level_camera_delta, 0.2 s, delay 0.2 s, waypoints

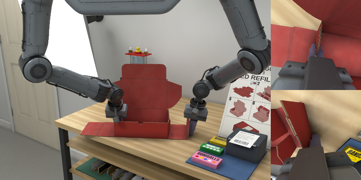R 236 573 1168, -18 98 2, 97 18 -13, 0. L -90 568 1254, 6 91 42, 99 0 -13, 7. Base. Camera 588, -1 30 95, 100 2 0

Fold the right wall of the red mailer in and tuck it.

R486504501499500487503 L499512494501500500498 B500500500
